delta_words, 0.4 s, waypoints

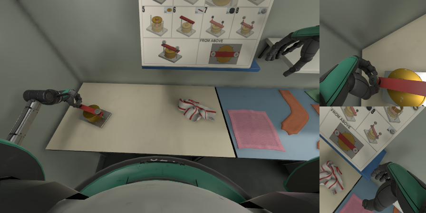R 394 237 325, -1 100 0, -14 0 99, 65, tips 15 7 124, 21 86 126, 4 86 125, -13 87 122, -28 89 109. L -470 538 378, -1 100 -1, 22 -1 -98, 21, tips 14 -29 124, 24 -65 125, 6 -66 125, -10 -40 60, -21 -39 54. Base. Head 2 55. Camera 1431, 0 83 55, 100 0 0

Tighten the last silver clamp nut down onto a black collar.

R right 1t500500500i500500500m500500500r500501500l500500500 L up 2 away 1 cw 48 tipright 1 close 15t501483495i499507498m500509496r500499499l500499498 B500500500 E502501
